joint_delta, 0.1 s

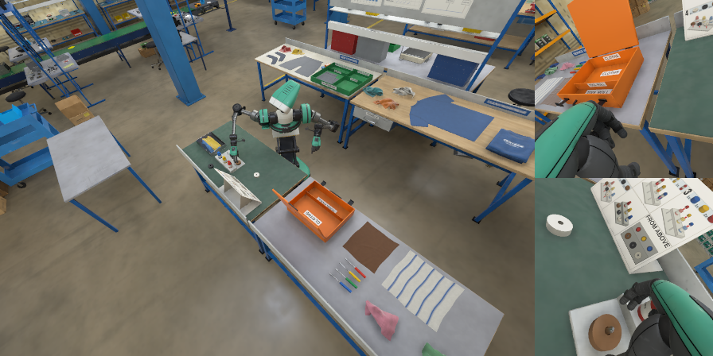R joints 85 129 -90 125 86 -38 9, 327 -522 73, 0 0 -100, 99 -17 0, 71, tips 15 4 124, 24 90 126, 7 89 126, -10 40 66, -21 39 60. L joints 33 59 -5 136 63 -85 39, 450 203 183, 6 -19 -98, -98 19 -9, 23, tips 15 -21 124, 15 -73 125, 6 -43 74, -10 -40 66, -21 -39 60. Torso joints 197. Base. Camera 1903 -119 1656, -63 -6 -78, 5 99 -12

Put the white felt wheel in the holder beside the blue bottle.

R497494506505490496518503t500498500i500502500m500502500r500500499l500500500 L500500500500500500500499t500500500i500500500m500500500r500500499l500500499 B500500500
